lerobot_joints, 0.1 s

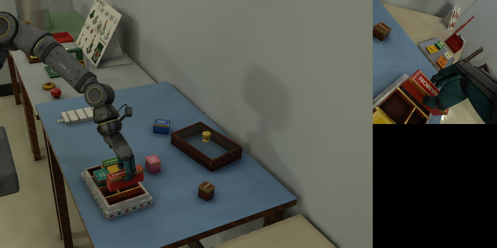R joints -24 39 -65 106 9 32 49, 432 -290 105, 0 0 -100, 10 -99 0, 23, tips 13 20 105, 20 56 106, 5 56 106. Torso joints 500. Base. Camera 153 -1139 771, 41 76 -50, 89 -46 3
{"j1.pos": -23.7, "j2.pos": 38.8, "j3.pos": -64.9, "j4.pos": 105.9, "j5.pos": 9.0, "j6.pos": 32.0, "j7.pos": 49.4, "grip.pos": 29, "thumb_x.pos": 12.8, "thumb_y.pos": 20.3, "thumb_z.pos": 104.9, "index_x.pos": 20.1, "index_y.pos": 56.0, "index_z.pos": 105.5, "middle_x.pos": 4.8, "middle_y.pos": 55.8, "middle_z.pos": 105.8, "t1.pos": 499.9, "forward.pos": 0.0, "left.pos": 0.0, "turn_left.pos": 0.0}

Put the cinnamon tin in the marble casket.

{"j1.pos": -22.0, "j2.pos": 41.3, "j3.pos": -64.2, "j4.pos": 105.0, "j5.pos": 10.0, "j6.pos": 32.4, "j7.pos": 50.9, "grip.pos": 10, "thumb_x.pos": 13.9, "thumb_y.pos": 35.4, "thumb_z.pos": 101.0, "index_x.pos": 19.1, "index_y.pos": 48.4, "index_z.pos": 103.6, "middle_x.pos": 4.5, "middle_y.pos": 47.3, "middle_z.pos": 102.8, "t1.pos": 500.0, "forward.pos": 0.1, "left.pos": 0.2, "turn_left.pos": 0.0}
